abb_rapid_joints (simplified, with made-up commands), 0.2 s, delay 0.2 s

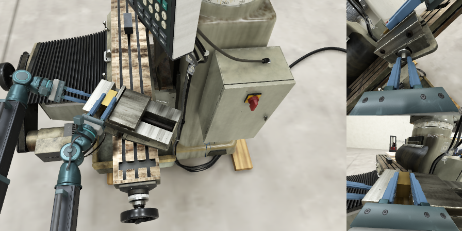R joints -42 184 214 -85 -25 -94, 869 441 103, 96 29 -4, 29 -96 0, 32. L joints 40 234 235 70 -96 54, 844 541 30, 51 -79 -34, -80 -30 -52, 17. Torso joints 726. Camera 584 -29 898, 41 27 -87, 61 -79 5
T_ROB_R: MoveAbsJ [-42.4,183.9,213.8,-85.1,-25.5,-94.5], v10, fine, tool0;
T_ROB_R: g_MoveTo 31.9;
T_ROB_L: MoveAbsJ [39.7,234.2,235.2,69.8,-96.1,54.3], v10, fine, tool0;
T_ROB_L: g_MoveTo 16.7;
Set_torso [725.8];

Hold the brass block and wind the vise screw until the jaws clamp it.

T_ROB_R: MoveAbsJ [-42.5,184.1,214.0,-85.0,-25.5,-94.6], v10, fine, tool0;
T_ROB_R: g_MoveTo 55.8;
T_ROB_L: MoveAbsJ [39.7,234.1,235.2,69.7,-96.1,53.9], v10, fine, tool0;
T_ROB_L: g_MoveTo 26.7;
